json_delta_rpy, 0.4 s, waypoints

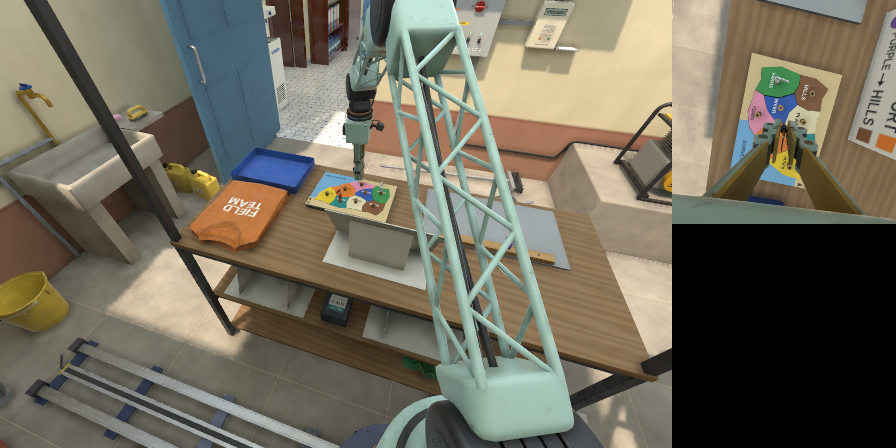R 958 -193 135, -3 -4 -100, -85 52 1, 11. Base. Camera 57 186 826, 67 -21 -71, -30 -95 0

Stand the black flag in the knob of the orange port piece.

{"arm": {"position": {"x": 46.1, "y": 39.5, "z": -22.9}, "rotation": {"roll": 0.2, "pitch": -1.0, "yaw": -5.1}, "grip": 0.00}}
